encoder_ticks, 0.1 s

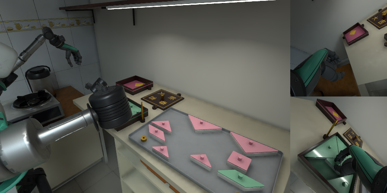R joints 112 20 -106 96 61 -62 75, 567 47 43, 2 0 -100, 97 23 2, 7, tips 15 34 124, 24 56 126, 6 56 125, -10 42 57, -22 41 52. L joints 77 72 -30 99 69 -94 25, 533 425 244, 1 -1 -100, -99 -16 -1, 36, tips 15 -22 125, 21 -72 126, 4 -73 125, -12 -73 122, -27 -75 109. Torso joints 187. Base. Camera 156 -640 529, 60 66 -46, 73 -68 -3
3327,2270,842,3141,2747,1342,2897,7,15,34,124,24,56,126,6,56,125,-10,42,57,-22,41,52,2929,2865,1705,3171,2835,978,2331,36,15,-22,125,21,-72,126,4,-73,125,-12,-73,122,-27,-75,109,187,0,0,2048

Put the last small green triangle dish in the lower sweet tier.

3327,2270,842,3141,2747,1342,2897,11,15,32,125,24,58,126,7,58,126,-10,41,57,-21,41,52,2929,2865,1705,3171,2835,978,2331,36,15,-22,124,21,-72,126,4,-73,125,-12,-73,122,-27,-75,109,187,0,0,2048
